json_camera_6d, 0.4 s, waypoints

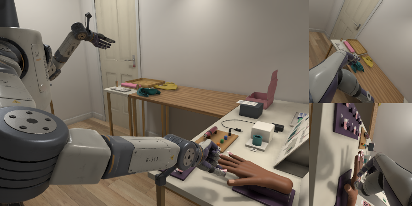R 201 206 626, 80 56 19, 0 -31 95, 4, tips 15 32 124, 16 60 126, 7 43 73, -10 41 65, -22 39 58. L -268 -378 1263, 88 21 43, 39 20 -90, 96, tips 15 12 123, 21 -106 124, 4 -106 125, -13 -107 122, -28 -104 102. Base. Camera 467, -2 -96 -29
{"right": {"position": [0.201, 0.206, 0.626], "rotation": [-0.594, 0.766, 0.247, -0.003, -0.309, 0.951], "gripper": 0.004, "thumb": [0.015, 0.032, 0.124], "index": [0.016, 0.060, 0.126], "middle": [0.007, 0.043, 0.073], "ring": [-0.010, 0.041, 0.065], "little": [-0.022, 0.039, 0.058]}, "left": {"position": [-0.268, -0.378, 1.263], "rotation": [0.275, -0.956, -0.099, 0.388, 0.205, -0.899], "gripper": 0.096, "thumb": [0.015, 0.012, 0.123], "index": [0.021, -0.106, 0.124], "middle": [0.004, -0.106, 0.125], "ring": [-0.013, -0.107, 0.122], "little": [-0.028, -0.104, 0.102]}, "base": [0.000, 0.000, 0.000]}

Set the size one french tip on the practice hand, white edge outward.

{"right": {"position": [0.211, 0.213, 0.607], "rotation": [-0.597, 0.768, 0.232, -0.025, -0.306, 0.952], "gripper": 0.000, "thumb": [0.016, 0.034, 0.124], "index": [0.016, 0.058, 0.125], "middle": [0.006, 0.044, 0.074], "ring": [-0.010, 0.040, 0.065], "little": [-0.021, 0.039, 0.059]}, "left": {"position": [-0.268, -0.378, 1.263], "rotation": [0.275, -0.956, -0.099, 0.388, 0.205, -0.899], "gripper": 0.096, "thumb": [0.015, 0.012, 0.123], "index": [0.021, -0.106, 0.124], "middle": [0.004, -0.106, 0.125], "ring": [-0.013, -0.107, 0.122], "little": [-0.028, -0.104, 0.102]}, "base": [0.000, 0.000, 0.000]}
